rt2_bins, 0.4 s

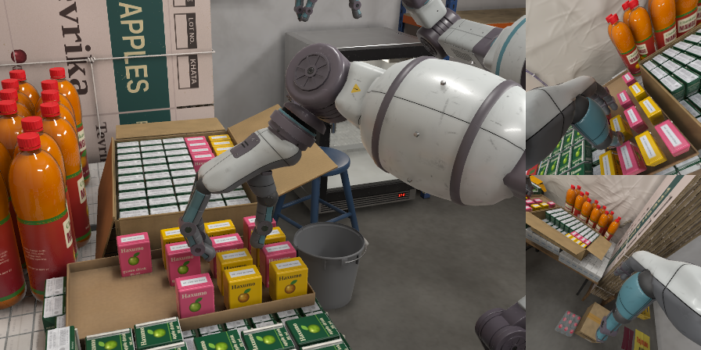R 451 -559 427, 0 0 -100, 100 0 0, 119, tips 21 -14 152, 30 130 154, 6 130 155. L 859 123 224, 3 0 -100, -100 -3 -3, 52, tips 22 -22 153, 34 -94 154, 9 -94 155. Base. Camera 992 775 622, -24 -88 -41, -96 26 0

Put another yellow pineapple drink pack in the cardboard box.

0 128 128 128 128 128 128 0 128 128 128 128 128 128 128 128 128 132 128 115 128 128 128 143 128 128 128 128 128 128 128 128 128 128 128 128
